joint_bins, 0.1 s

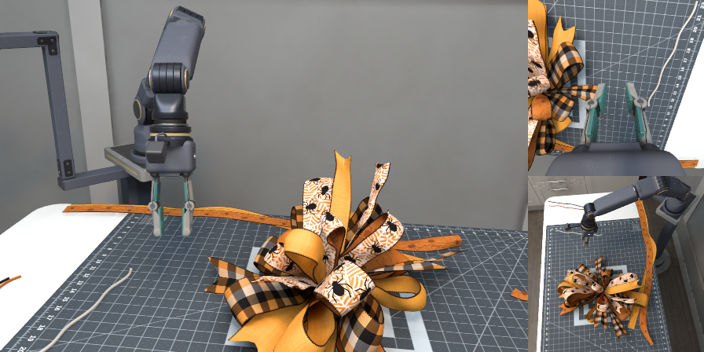R joints 3 45 -34 69 26 58 0, 641 -229 147, 22 -14 -97, -61 -79 -2, 31. Camera 1264 -546 481, -73 59 -34, 62 78 2

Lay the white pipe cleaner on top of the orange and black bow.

131 131 122 132 133 124 130 82
